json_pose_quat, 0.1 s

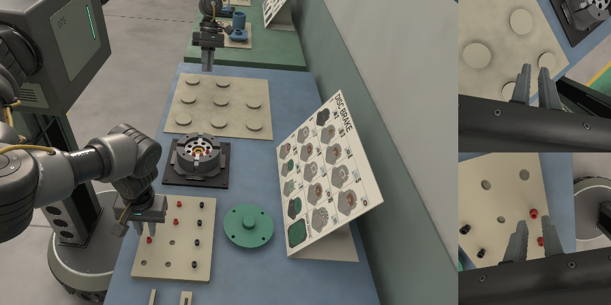R 383 -380 68, 0 0 -100, -100 -5 0, 20. L 451 227 187, 2 -44 -90, -69 -66 30, 12. Base. Camera 583 -790 769, -2 72 -70, 99 9 6
{"right": {"position": [0.383, -0.380, 0.068], "rotation": [0.000, -0.724, 0.689, 0.002], "gripper": 0.020}, "left": {"position": [0.451, 0.227, 0.187], "rotation": [0.204, 0.906, -0.359, 0.092], "gripper": 0.012}, "base": [0.000, 0.000, 0.000]}

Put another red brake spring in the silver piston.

{"right": {"position": [0.384, -0.379, 0.065], "rotation": [0.000, -0.724, 0.689, 0.000]}, "left": {"position": [0.451, 0.228, 0.187]}}
